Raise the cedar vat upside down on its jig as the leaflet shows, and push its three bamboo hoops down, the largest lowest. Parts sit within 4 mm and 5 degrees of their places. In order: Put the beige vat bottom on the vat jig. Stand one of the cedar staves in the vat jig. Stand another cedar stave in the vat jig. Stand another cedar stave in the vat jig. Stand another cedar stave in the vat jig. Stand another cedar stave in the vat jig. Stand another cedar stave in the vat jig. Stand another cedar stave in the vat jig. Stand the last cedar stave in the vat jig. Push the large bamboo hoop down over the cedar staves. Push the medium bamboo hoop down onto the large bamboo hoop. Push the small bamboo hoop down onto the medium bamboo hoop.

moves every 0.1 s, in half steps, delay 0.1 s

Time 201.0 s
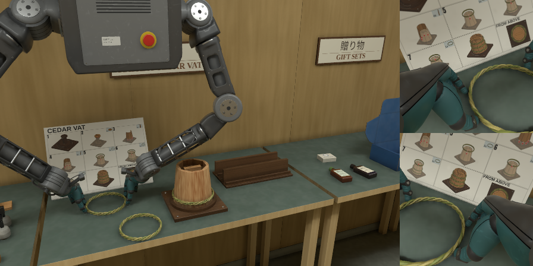C520 R425671534471595490467500594033t514514624i515580625m507544574r490540566e522575526 L385671522529595511534501406033t515487624i515422626m506456574r490460566e337556457

R498506497 Lt500498501i500498500
Rt501501500
Rt502501500 Li501498500
Lt503498502
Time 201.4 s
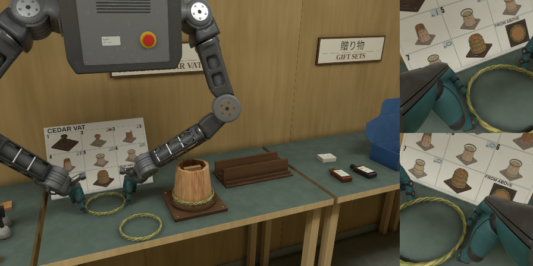C520 R425671534471595489467500594033t513513624i514580625m507544574r490540566e522575526 L385671522529595510533500406033t513487624i514421625m506456574r490460566e337556457

hold
R500500497t503502500 L510512500t504498501
R503492498i501498500 L510506500i501499500e504506505
R506478498t503502500 L507492500t505499501e496498501
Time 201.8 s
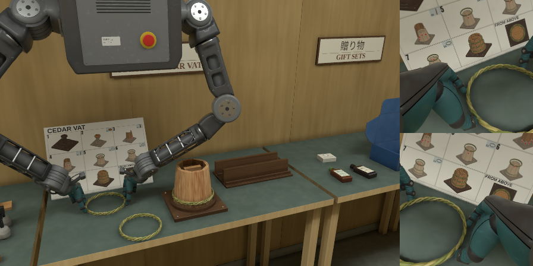C520 R425671534471595490467500594033t514514624i514580625m507544574r490540566e522575526 L385671522529595509533499406032t513485624i515419625m506456574r490460566e336556457

R510462500501500502500 L504476499i501501500
R510458500i502498500 L499466498
R507466500i501497500 L496470498t504499500i500501500
R506480501 L497482500
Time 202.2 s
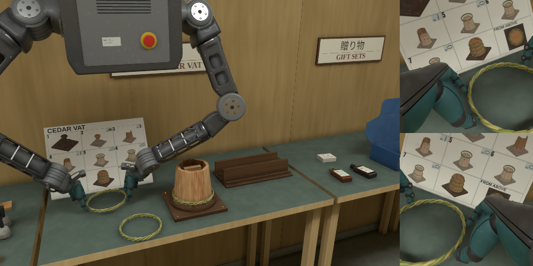C520 R427664534470595490467499594032t516514624i516579625m507544574r490540566e527573526 L385666522529595511533500406032t517485625i516420625m506456574r490460566e333553456

L500492500i499501500
R501498502 Lt500500499
R500500500t499500500
Ri500500501 Lt499501499
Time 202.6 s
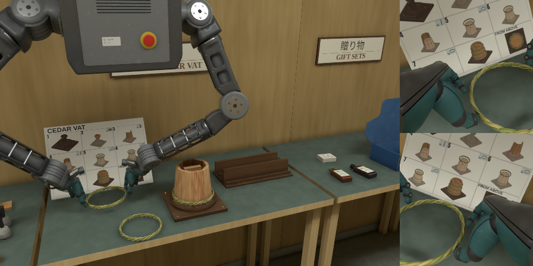C520 R428663534470595490467499594030t516515624i516578625m507544574r490540566e528573526 L385665522529595511533501406031t517485625i515421625m506456574r490460566e333552456

Ri500501500
Lt498501500
hold
hold
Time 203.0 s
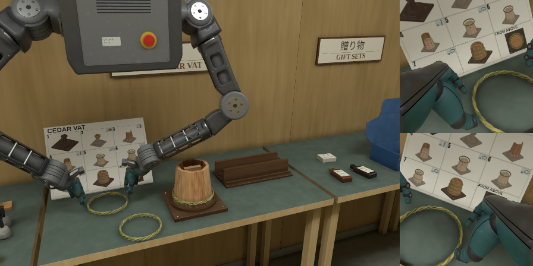C520 R428663534470595490467499594031t516515624i516578625m507544574r490540566e528573526 L385665522529595511533501406032t516486624i515421625m506456574r490460566e333552456

R503512500 L502512499
R506526501 L503522498
R506538501 L504534499
R503540500 L506538501
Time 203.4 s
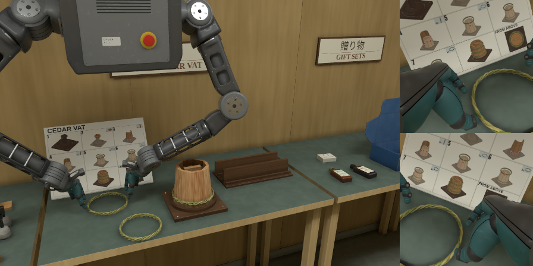C520 R428666534470595490467499594031t516515624i516579625m507544574r490540566e527574526 L386668521529595511533501406032t515486624i515421625m506456574r490460566e335554456

R496534498 L508532504
R490522497 L511518504
R489510496 L512516503
R493506498 L514516502
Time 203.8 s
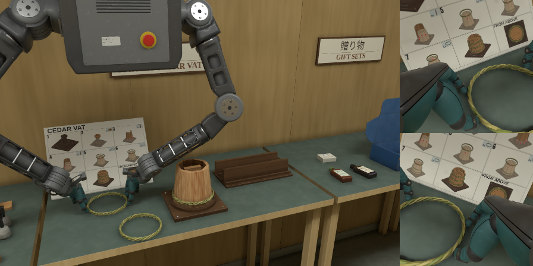C520 R427671534470595490467500594032t514514624i515580625m507544574r490540566e523575525 L387671522529595510533500406033t515487624i514422625m506456574r490460566e337556457

R495506496 L514516502t500498501i501499501
Ri500499500 Lt501498501
Rt503501501
Ri501499500 Lt502497501
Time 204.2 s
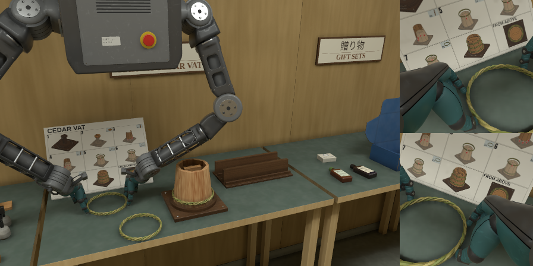C520 R427671534471595490467500594033t512514624i514580625m507544574r490540566e523575525 L387671522529595510533500406033t513487624i514421625m506456574r490460566e337556457

Rt504501501 Lt503497501i502498500
R500502497t505501501i502499501 L510514500
R503494498 L509506498t503497501
R504480499t505501501i502498501e511496504 L506494498503500500500t503497501
R507462500t504501500i502498500e522492506 L503476498t503498501
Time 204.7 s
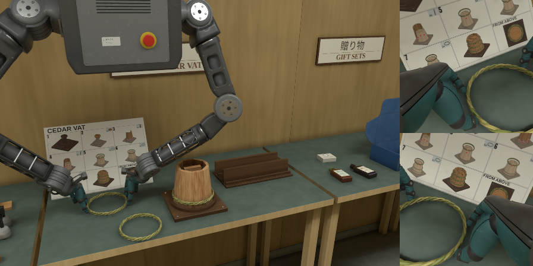C520 R428670534471595490467500594033t515514625i515580626m507544574r490540566e524575526 L387671521529595509533499406032t514485625i515419625m506456574r490460566e337556456

R507458502i502498500 L499466498t504499500
R506466501 L496468498i500501501
R504478502t501501500 L496480498
Lt501500500i499502500
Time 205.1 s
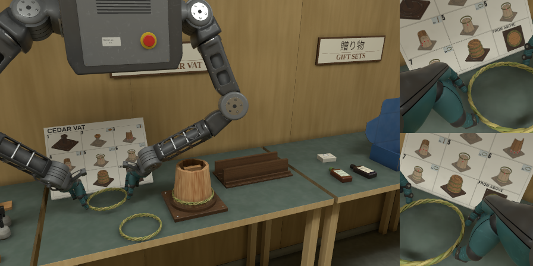C520 R428664534470595490467499594031t518515625i516579626m507544574r490540566e529573526 L387666521529595511533500406031t517484625i516419626m506456574r490460566e334552455

Rt498500500i499499500
Rt497499500 Lt498501499
Ri499501500
Lt498501500
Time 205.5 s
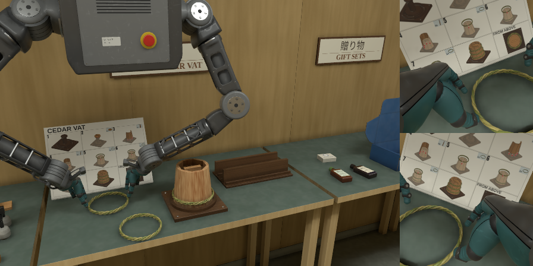C520 R429663534470595490467499594031t516515625i516578626m507544574r490540566e529573526 L387665521529595511533501406031t516484624i515421626m506456574r490460566e334552455

Lt499501500
R500502500 L500502500
R503512500 L500512500
R506526501 L501524502
R504538502 L501534502
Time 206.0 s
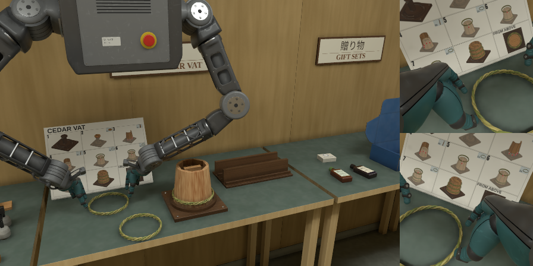C520 R429665534470595490467499594032t515514625i515579626m507544574r490540566e528573526 L386667521529595511533501406032t515486624i515421626m506456574r490460566e335553455

R500542500 L504538502
R495534496 L505530504
R489520496 L511518504
R490510497 L514518502i500499500
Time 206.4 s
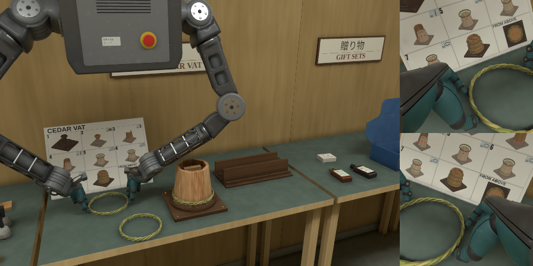C520 R428671534470595490467499594032t515514625i515579626m507544574r490540566e524574526 L387671522529595511533500406033t515487624i515422625m506456574r490460566e338556457

R493508498t501500500 L517518502
hold
R498508497t503502500i500499499 Lt502498501i501498500
Rt504502500
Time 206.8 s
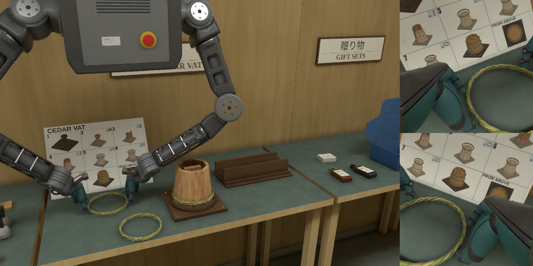C520 R427671534471595489467500594034t512513624i514580625m507544574r490540566e524575526 L388671522529595510533500406033t513487624i514421625m506456574r490460566e338556456

Rt505502500 Lt503497502
R498508497503502500500i501498500
Rt506502500i502498500 Lt504497501
Rt506502501 Li501499501
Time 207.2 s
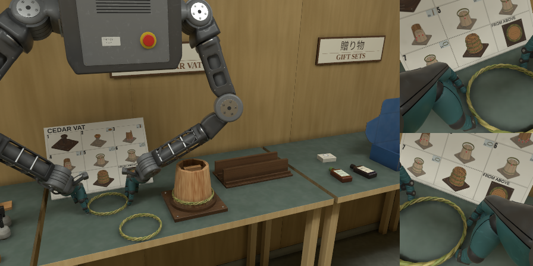C520 R427672534472595490467501594033t513513624i514580625m507544574r490540566e523575525 L388671522529595509533498406033t513486624i515420625m506456574r490460566e337556457

Rt506503501 Lt503497500i501503500
R500502497i502498501 L511514501t503492500i501508500m500500498r500499498
R502494499t506503501 L510508500504500499500t502491499i501509499m500500497r500500497
R506480501502500503500i502497501 L506494498t502492500i501508500m500500497r500500497
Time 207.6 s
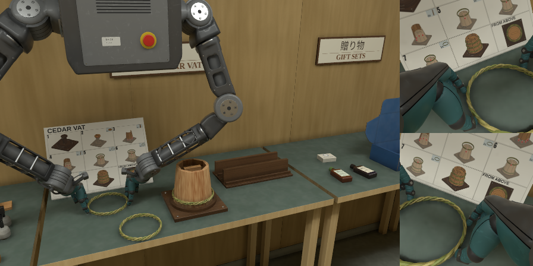C520 R428671534472595490467500594033t515514624i515580625m507544574r490540566e524575525 L388671522529595509533499406032t513486624i514422625m506456572r490460564e337556456

R507462502i501497500 L503478498506500501500t503493500i501505500m500500497r500500497
R508458504e529488508 L500466500t503497500i501502500m500500497r500500497
R507466502 L496468498504500499500t502500500i500499500m500500497r500499498
R504478502t502502500i500498500 L497480500t501501500m500500499
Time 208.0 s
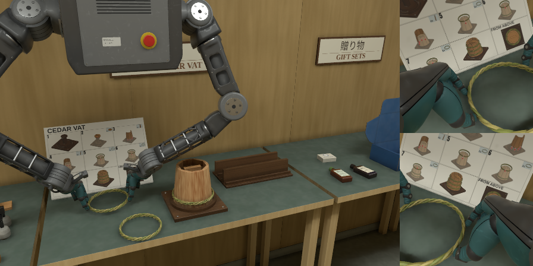C520 R429664534471595491467499594030t518515625i516578626m507544574r490540566e529573526 L388666522529595511533501406026t514482624i515425625m506456568r490460561e335553455

Rt501501500i499501500 Lt500502500i500498500m500500501r500500501
Rt497499500 Lt500504500i500496500m500500506r500501505
Rt496498500 Lr500501505
Lm500500504
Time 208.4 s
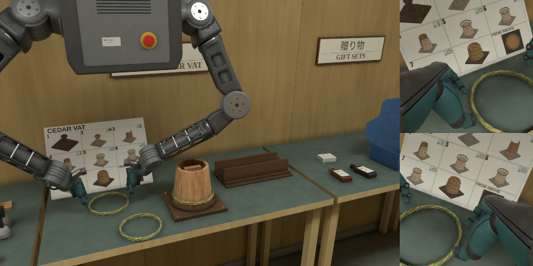C520 R430663534470595491467499594030t517515625i515579626m507544574r490540566e530572526 L387665521529595512533502406031t515485624i515421625m506456573r490460565e334553455

R501502502
R501512502498500501500 L496508501498500501500
R502524503 L493514500
R500534503 L494524502497498500500
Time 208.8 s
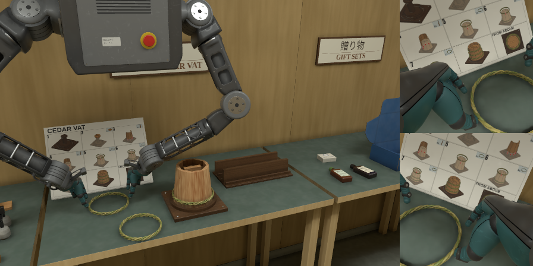C520 R430665534470595490467500594031t515514625i515579626m507544574r490540566e529573526 L387666522529595511533501406032t515485624i515421625m506456574r490460566e335553455

R498536501 L498528501
R494530499 L505522504
R490518497 L509512505
R486508495 L511506504
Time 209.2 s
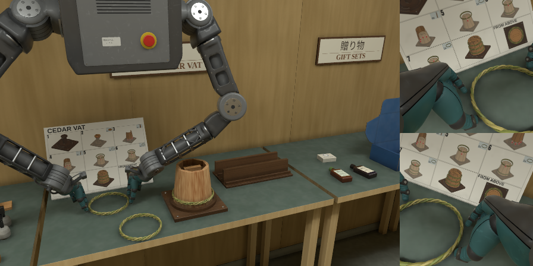C520 R429671534470595490467500594031t515514625i515579626m507544574r490540566e525574526 L387670522529595511534500406032t515485624i515421625m506456574r490460566e337556456

R490502497 L508504501
R493500498
Rt501500499 L504500502t503500500
Lt504500501
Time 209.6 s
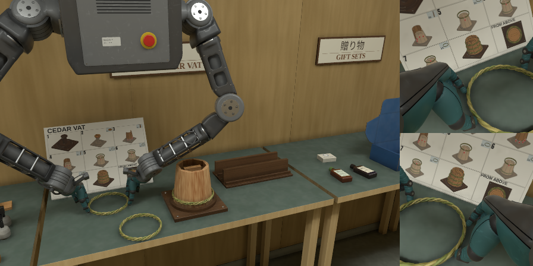C520 R428671534470595490467500595033t514514624i515580625m507544574r490540566e524575526 L388671522529595511534500406034t513487624i515420625m506456574r490460566e338556456

Lt504499501
Rt502501500 Li501501501
R495496496 L504496499500500500500t505498501
R495490496t503501500 L506490501t505498500
R496476495 L508478501t505498500
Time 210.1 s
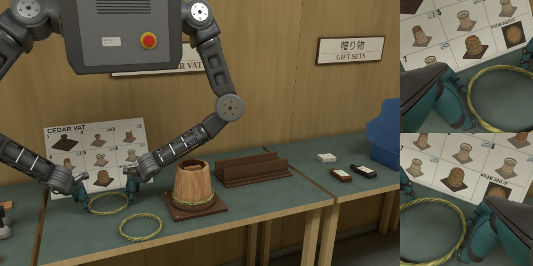C520 R428671534470595490467499595032t514514624i514580625m507544574r490540566e524575526 L388670522529595510533500406033t513487625i515420626m506456574r490460566e337556456

R500458497498498501500t503501501 L512460503t506498500
R509438498498496501500 L521438501500498500500t506498500
R522422499t504501501i502498500e554474511 L533420500
R536412500500496500500e566466517 L549412498500496497500t507497500i501501500
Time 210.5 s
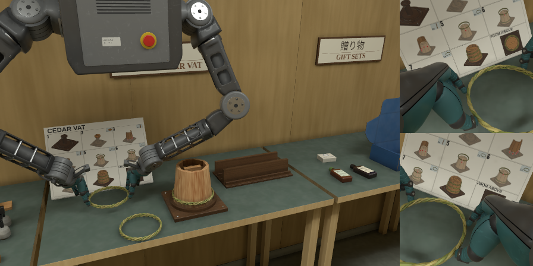C520 R430660534471595489466500594032t514514625i514580625m507544574r490540566e532571526 L391659522528595510534500406033t513487625i515420626m506456574r490460566e334551454

R548410501500494500500 L559410498500494497500i501501499
R557412499 L570412499
R564416498498494501500t504501500i501497500 L577414499500494500500
R571422501 L581420501502494499500t507497500i500502500
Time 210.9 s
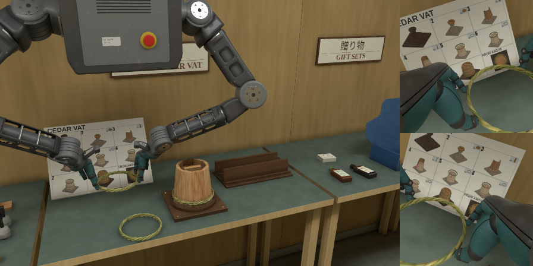C520 R442642535471595488463500593032t514514625i515580625m507544574r490540566e548561530 L403642521528595511537500407033t514486625i515420625m506456574r490460566e335548450

R578426500500494500500t505501500 L590426502500494497500
R583432499500494500500e571420543 L591432500500494497500t507497499
R586438500e567414552 L597436501502494499500
R588444500498496501500i501496500 L601442500502494499500t507496499
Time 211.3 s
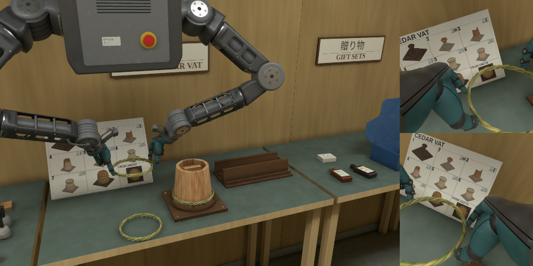C520 R461628536472595488460500591032t515514625i515580625m507544574r490540566e562546539 L423627521528595513541500409033t514486624i515421625m506456574r490460566e345551445

R593450499498494501500t504500499i502496500 L602448502500494500500
R594456501 L604454501
R597462501498494501500 L607460501502494499500t508496500
R598470500 L610468501502494499500t508496501
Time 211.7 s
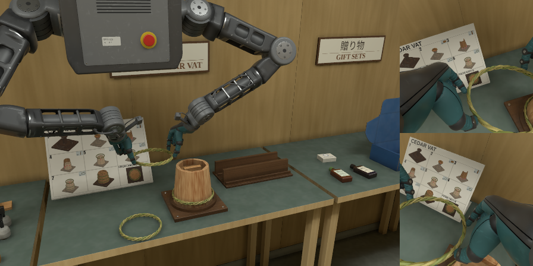C520 R480619537472595486456500590033t516514624i515580625m507544574r490540566e572525551 L443619520527595513544500410033t514486624i515421625m506456574r490460566e363555441

R601478500500494500500 L612476502500494497500e604520503
R603490499500494500500t503502501 L612488502500494497500e601518513
R600504499498494501500 L612502502502494499500e601516520
R594520498498496501500i501496500 L605518502502494499500e596514527
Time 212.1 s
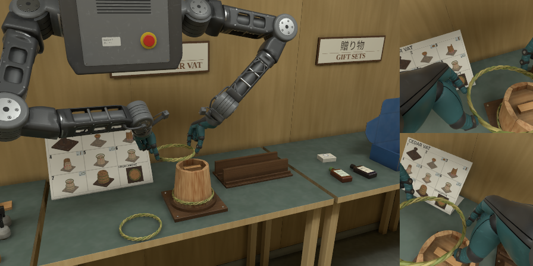C520 R499618537473595486453500589032t516514624i515580625m507544574r490540566e573509562 L462617520527595514546500411033t514486624i515421625m506456574r490460566e383558443

R582538498498496501500 L592536502500494497500e583514532
R559542498498496501500 L571542503500494497500e564514531
R536538498498496501500 L550536502t509495500e545510526
R518526497 L528524504i500500501e526508518
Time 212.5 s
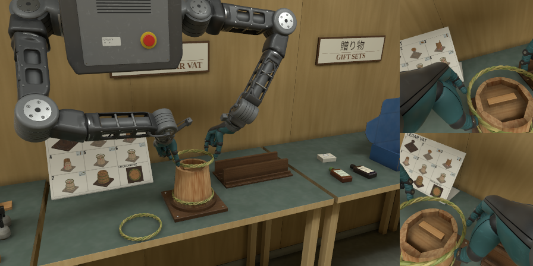C520 R513626538473595485451500587032t515514625i515580625m507544574r490540566e573508563 L476626520527595515548500413032t514486624i515421625m506456574r490460566e396561448

Ri502495500
hold
hold
hold
R489502496500498500500 L498502504t510496500
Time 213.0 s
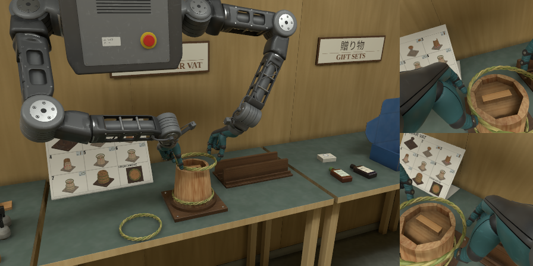C520 R513627538473595485451500587032t515514625i515580625m507544574r490540566e573508562 L477626520527595515548500413032t514486624i515420626m506456574r490460566e397561449

R483506498 L492506506502498499500i501501499
R476516498502500499500 L486518508
R476526498i502494500 L486528508503498498500i500501499
R480540497 L490544507
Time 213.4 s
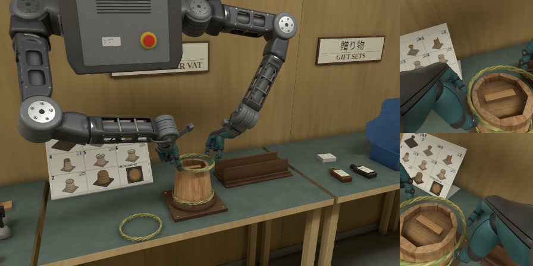C520 R510631539474596486451499587032t515514625i515580625m507544574r490540566e573512560 L474631520527595516549501413032t515486625i515421625m506456574r490460566e394562449

R488554497i502494499 L498554507
R494560495 L503560508
R494560495t503502499 L505558506
R494548495i502495500 L505548506
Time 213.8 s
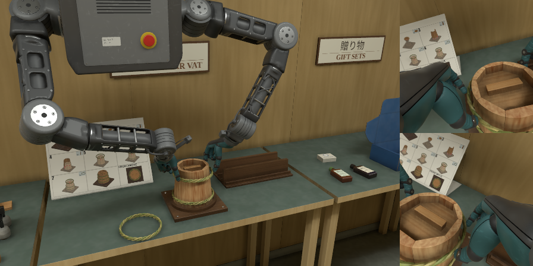C520 R510642539474596486451499587032t515514624i515579625m507544574r490540566e573521554 L473643520527595516549501413032t515486625i515421625m506456574r490460566e395565453

R494536495 L504536505
R495526494 L504524505
R494520495 L505518506i501500501
R495518494 L505514506
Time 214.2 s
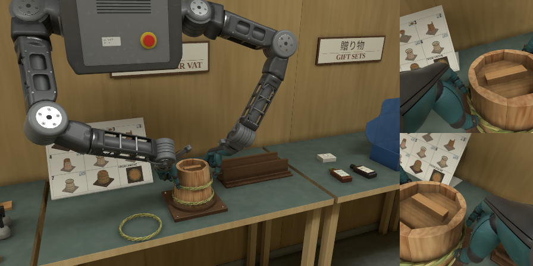C520 R510647539474596486451499587032t515514624i515580625m507544574r490540566e572525551 L473648520527595516549501413032t515486625i515421625m506456574r490460566e396566456

R495516494t504503501 L505514506
R494514492 L505512506t509496499e504508515
R494508492 L505508506
L505502506i499501500
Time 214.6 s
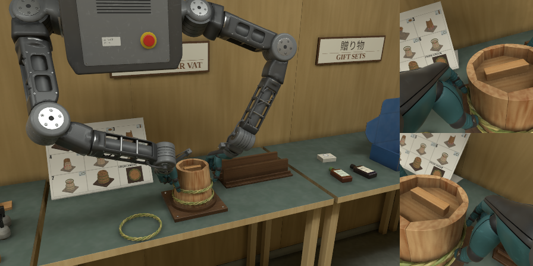C520 R510650539474596486451500587032t515514624i515580625m507544574r490540566e571527550 L473650520527595516549501413032t515486624i515421626m506456574r490460566e396568458

Ri502494500 L505500504
R492500493
hold
Lt509497500
R496500495 L502498503i501501499
R503500498 L496498501
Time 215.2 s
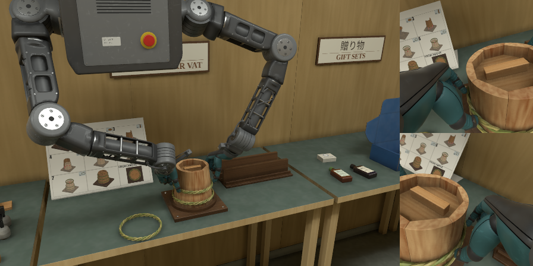C520 R510650539474596486451500587032t515514625i515580625m507544574r490540566e571527550 L473651520528595516549501413032t515485624i515421626m506456574r490460566e396568458

R510500503 L489498496
R518500507 L483500491i500499500
R521496511 L479496489t505498501
R523488513t499499500i500500501 L477488487t501499501
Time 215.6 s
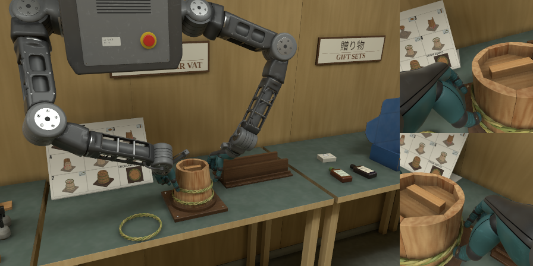C520 R513650540474595486451500587027t518516625i517574625m507544574r490540566e571526551 L470650519528595517549501413029t524483624i515421625m506456574r490460566e393567456

R524486504t497498500i499504501 L477488487t494502500
R528490491501502502500i498504500 L479494486500502500500t492503500
R539498465501504502500 L478504484500504500500
R547504436500508500500i499502500 L473506481500506500500t497501500
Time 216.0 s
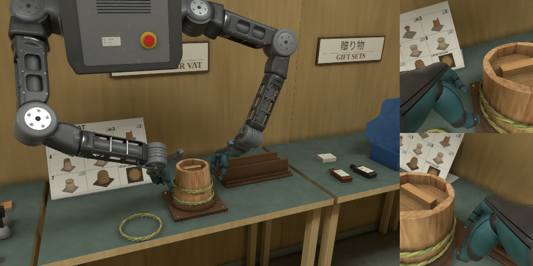C520 R520648537473595486453499588031t516515625i515578626m507544574r490540566e572524552 L465649516528595516548501412032t516485625i515421625m506456574r490460566e388566453

R547508411500510500500i500501500 L466508476500508500500
R533512392498512501500 L456510469500510503500
R510514381498512501500 L448512462500512503500
R486516377500512500500 L444514460500512500500e433492488
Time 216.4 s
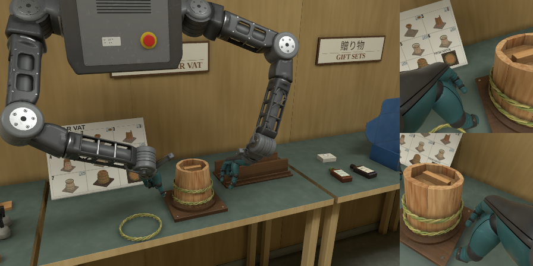C520 R525650516471595488460499592031t516515625i515579626m507544574r490540566e571529542 L456651509528595514541501409032t516485625i515421625m506456574r490460566e379564450

R462516382500512500500 L440516458500512500500e430490494
R441516391499512498500 L441516460500514500500
R425514406499512498500 L441516457500514500500
R409516418500512500500 L440516458500514500500
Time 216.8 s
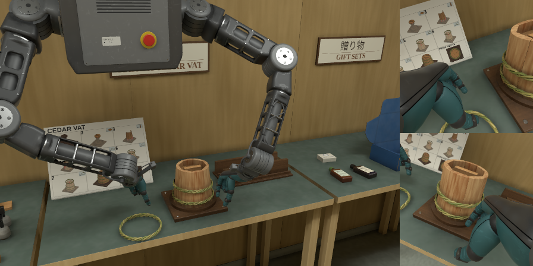C520 R515653496471595490467500594032t516515625i515579626m507544574r490540566e565539526 L446654502530595511533501406032t516485625i515421625m506456574r490460566e365562448

R396516437500512500500 L440518458498514501500
R387516451498512501500 L443520458498514501500
R381516473498510501500 L445520462500512500500
R378518493500510500500 L446522463500512500500
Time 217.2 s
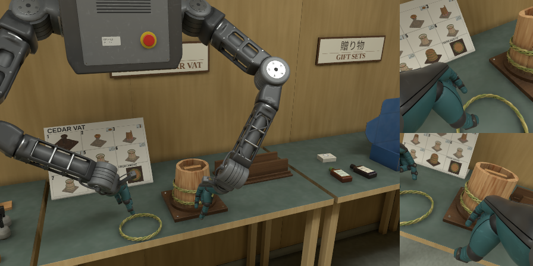C520 R490657486469595493475499597032t516515625i515579626m507544574r490540566e555548513 L433658492530595508523500403032t516485625i515421625m506456574r490460566e354558448

R382518510500510500500 L453522468500510500500
R391518526498512501500 L463518475500508500500
R414516536498510501500 L474514480500506500500
R440514534500506500500 L478514484498506501500
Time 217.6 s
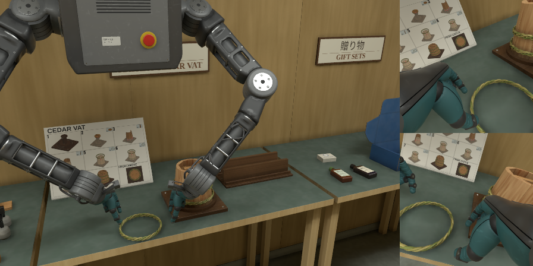C520 R470660491469595495483500598032t516515625i515579626m507544574r490540566e545555506 L425662487530595506518500402032t516485625i515421625m506456574r490460566e348556449

R470508520 L486510488
R489504509500502500500 L494504495500502500500
hold
R500500500
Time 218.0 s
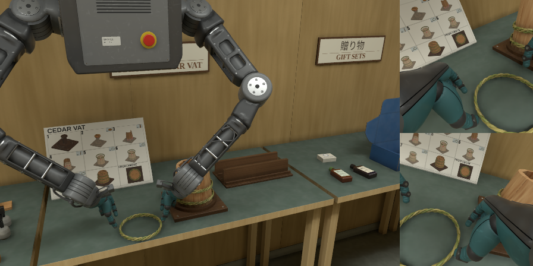C520 R467661493469595495484500599032t516515625i515579626m507544574r490540566e543557506 L424663486530595505517500401032t516485625i515421625m506456574r490460566e347556449

hold
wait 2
R500508497 L503512500
R502518496 L504522502
R501532494499500498500 L504534502e514522515
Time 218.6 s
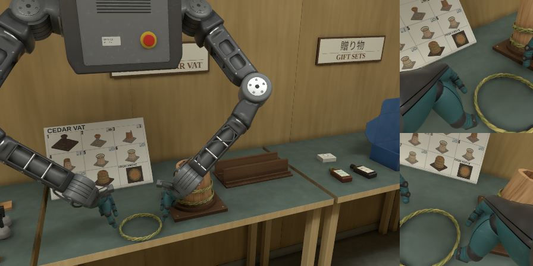C520 R467662493469595495484500599032t516515625i515579626m507544574r490540566e542557506 L424664486530595505517500401032t516485625i515421625m506456574r490460566e348557450

R499538496 L504536502
R496536498 L507530502
R496528498 L512518503
R492518496 L514508502
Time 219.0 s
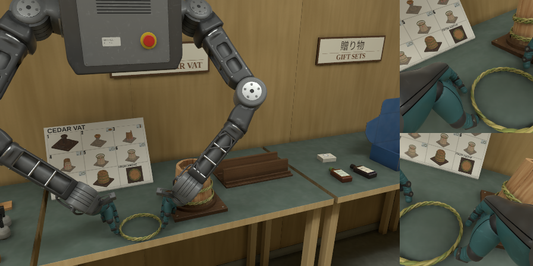C520 R467669492469595495484500599032t516515625i515579626m507544574r490540566e537561506 L425670487530595505517500401032t516485625i515421625m506456574r490460566e351561452

R489510499 L510502500
R487504500 L506500501
R487502500 Lt501500500
hold
